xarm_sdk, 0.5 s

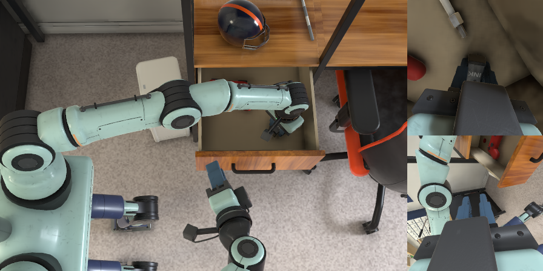R 320 118 879, -22 84 -50, 38 -40 -84, 20. L 515 311 601, 0 0 -100, 62 -78 0, 29. Camera 293 -83 1795, 0 30 -96, 100 -1 0
right.set_servo_cartesian([319.6, 117.6, 878.8, -120.9, -13.2, 22.7])
right.set_gripper_position(182)
left.set_servo_cartesian([515.0, 311.2, 601.3, -179.8, 0.0, 38.7])
left.set_gripper_position(262)

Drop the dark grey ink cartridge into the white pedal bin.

right.set_servo_cartesian([319.7, 117.8, 878.8, -120.9, -13.2, 22.7])
left.set_servo_cartesian([515.0, 311.4, 683.7, -179.8, 0.0, 38.6])
left.set_gripper_position(0)
